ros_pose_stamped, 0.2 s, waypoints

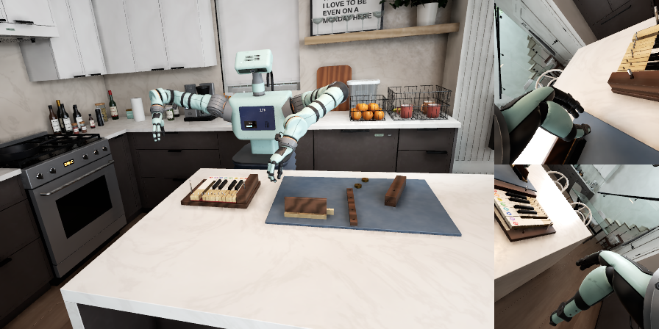R 408 -391 1121, 0 0 -100, 97 25 0, 81, tips 13 -10 103, 20 89 104, 5 90 105. L 629 209 1027, 4 -6 -100, -92 39 -6, 21, tips 13 -22 105, 20 -56 106, 5 -56 105. Base. Camera 1664 453 1450, -90 -30 -33, -29 95 -8
right_pose: {position: {x: 0.4077, y: -0.3914, z: 1.1213}, orientation: {x: 0.611, y: 0.791, z: 0.000, w: 0.000}}
right_gripper: {position: 0.0806}
right_thumb: {thumb_x: 0.0127, thumb_y: -0.0103, thumb_z: 0.1033}
right_index: {index_x: 0.0199, index_y: 0.0889, index_z: 0.1044}
right_middle: {middle_x: 0.0053, middle_y: 0.0898, middle_z: 0.1052}
left_pose: {position: {x: 0.6292, y: 0.2089, z: 1.0271}, orientation: {x: -0.549, y: 0.835, z: -0.036, w: 0.001}}
left_gripper: {position: 0.0212}
left_thumb: {thumb_x: 0.0126, thumb_y: -0.0223, thumb_z: 0.1046}
left_index: {index_x: 0.0195, index_y: -0.0561, index_z: 0.1055}
left_middle: {middle_x: 0.0050, middle_y: -0.0561, middle_z: 0.1052}
base: {forward: 0.0000, left: 0.0000, turn_left: 0.000}

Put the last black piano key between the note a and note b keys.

right_pose: {position: {x: 0.4079, y: -0.3914, z: 1.1214}, orientation: {x: 0.611, y: 0.791, z: 0.000, w: 0.000}}
right_thumb: {thumb_x: 0.0124, thumb_y: -0.0104, thumb_z: 0.1027}
right_index: {index_x: 0.0200, index_y: 0.0890, index_z: 0.1044}
right_middle: {middle_x: 0.0057, middle_y: 0.0900, middle_z: 0.1050}
left_pose: {position: {x: 0.6404, y: 0.2601, z: 1.0276}, orientation: {x: -0.617, y: 0.786, z: -0.041, w: -0.011}}
left_gripper: {position: 0.0209}
left_thumb: {thumb_x: 0.0122, thumb_y: -0.0225, thumb_z: 0.1050}
left_index: {index_x: 0.0195, index_y: -0.0563, index_z: 0.1056}
left_middle: {middle_x: 0.0050, middle_y: -0.0561, middle_z: 0.1053}
base: {forward: 0.0000, left: -0.0001, turn_left: 0.000}
